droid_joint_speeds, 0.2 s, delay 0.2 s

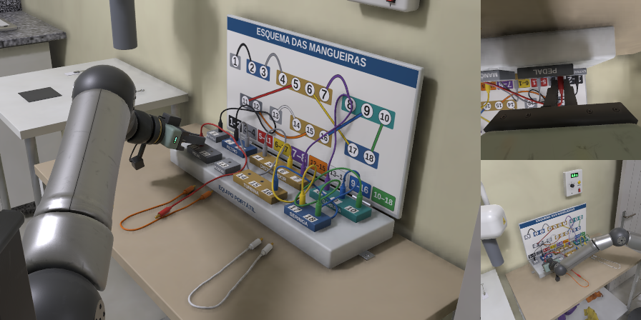R joints -3 63 10 62 -94 55 116, 838 -60 83, 60 -69 -40, 76 65 0, 10. Torso joints 457. Base. Camera -427 -232 639, 90 5 -43, 6 -100 1

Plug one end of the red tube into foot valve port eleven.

[0.00, 0.00, 0.00, 0.00, 0.00, 0.00, 0.00, 1.00, 0.000, 0.000, 0.000, 0.00]
